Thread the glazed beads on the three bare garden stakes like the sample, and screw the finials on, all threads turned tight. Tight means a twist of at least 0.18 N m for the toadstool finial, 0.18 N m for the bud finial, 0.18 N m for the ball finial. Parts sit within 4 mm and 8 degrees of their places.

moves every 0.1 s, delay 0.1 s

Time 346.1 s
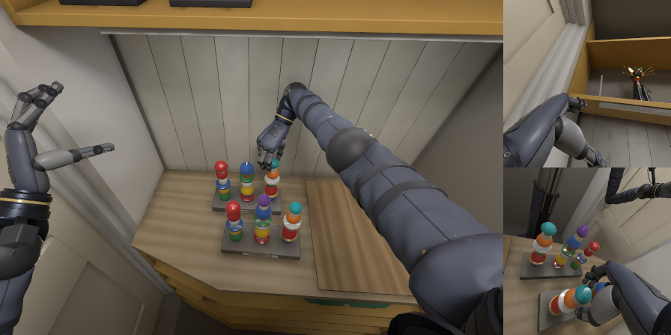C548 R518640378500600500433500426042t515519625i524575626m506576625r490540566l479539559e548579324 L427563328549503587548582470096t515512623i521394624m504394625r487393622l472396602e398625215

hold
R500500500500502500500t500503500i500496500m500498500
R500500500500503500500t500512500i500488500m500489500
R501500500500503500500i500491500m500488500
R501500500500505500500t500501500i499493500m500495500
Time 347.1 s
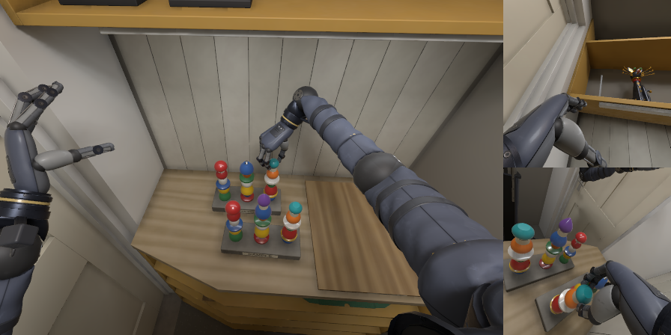C548 R518640378500600500406500465029t514524624i525569626m506569625r490540564l479539557e570595316 L427562328549503587548582470096t515512623i521394624m504394625r487393622l472396602e397625215

R501501500500549500500m500495498r500500497l501501498
R501501500500549500500l500500498
R501501500500549500500r500500497l500500498
R500501500500549500500r500500497l500500498
R500501500500549500500
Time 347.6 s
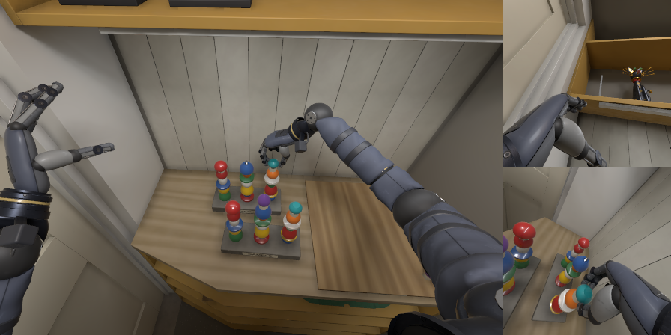C548 R519640378501600500411501546029t514524624i524569626m506568625r491540560l479540554e585603305 L427562328549503587548582470096t515512623i521394624m504394625r487393622l472396602e397625215

R500501500500549500500r499501498l500501498
R500501500500549500500
R500501500500549500500
R500501500500549499500m500496499r500501499l500501499
R500501500500549499500
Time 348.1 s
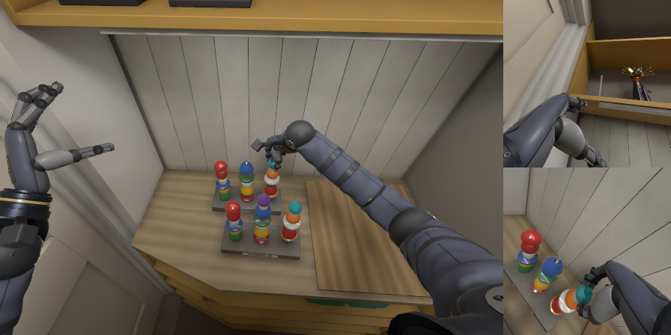C548 R519640377499600500484500599029t514524624i524569626m506568625r490541557l479541552e581611300 L427562328549503587548582470096t515512623i521394624m504394625r487393622l472396602e397625215

R500501500500550499500
R500501500499550499500r500501499
R500501500499549499500
R500501500499544499500
R500500500499526499500
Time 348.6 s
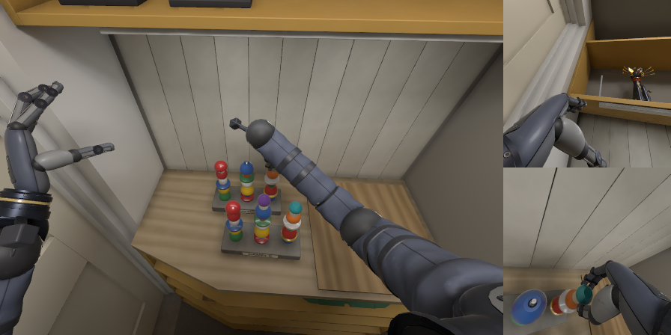C548 R519640377499600501570500572029t514524624i524568626m506568625r490542556l478542551e556615304 L427562328549503587548582470096t515512623i521394624m504394625r487393622l472396602e398625215

R500500500
R500501500500501500500
Rt504514497r500501500
hold
Rt503510498i499494499m500497499
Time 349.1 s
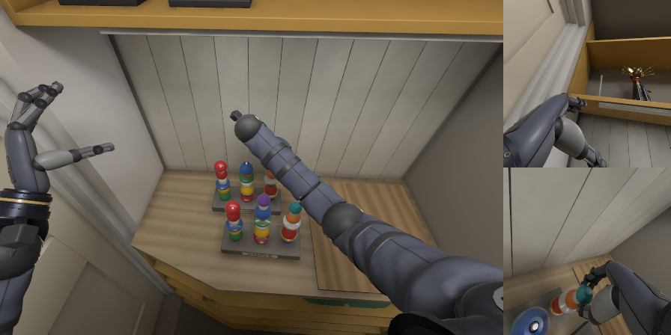C547 R518640377500600501584500554029t513524624i524568626m506568625r490542556l478542551e549613305 L427562328549503587548582470096t515512623i521394624m504394625r487393622l472396602e397625215

R500500500499499500500t500503500i500498500m500499500r500499500
R500500500499493500500t500499500i500501500m500501500
R501500501500476500500t499498500i500502500m500502500
R501500500500459500500t500497500i500503500m500504500e542507492
R501499500500452500500t500496500i500505500m500505500
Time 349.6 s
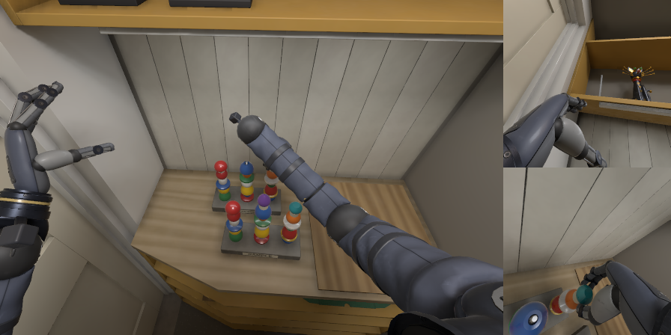C548 R519640377500600500574500567033t514522625i525570626m506570625r490542556l478542551e554614304 L427563328549503587548582470096t515512623i521394624m504394625r487393622l472396602e398625215

R501499500500451501500t501496500i499506500r500498503l500499501
R501499500500451501500t501498500i499504499m500503500r500499506l501498505
R500499501500451501500i499501499r500499505l500499504e543488495
R500499501500450501500l500499503
R500499501500450501500r500500502l501498503
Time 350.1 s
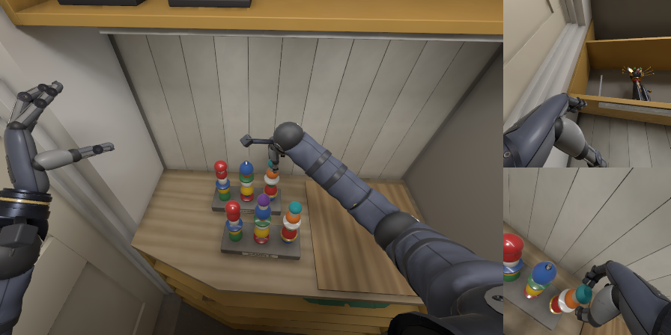C548 R519640377501600500491501600042t514518624i524576625m506575625r490541561l479540555e578613300 L427562328549503587548582470096t515512623i521394624m504394625r487393622l472396602e397625215

R500499501500451501500r500500502
R500499501500451501500r500500502l501499502
R500499501500451501500r500500502l500500501
R500499502500451501500r500500502
R499499502499451501500l500501501
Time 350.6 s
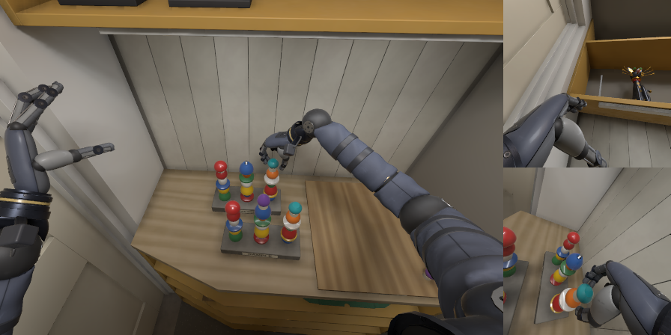C548 R519640377501600500414501551042t514518625i523575625m506575625r490540564l479538558e586603304 L427562328549503587548582470096t515512623i521394624m504394625r487393622l472396602e397625215

R498499501500451501500
R498499500500451501500l500501501
R499499500500453500500
R499498500500461500500
R500499500500470500500
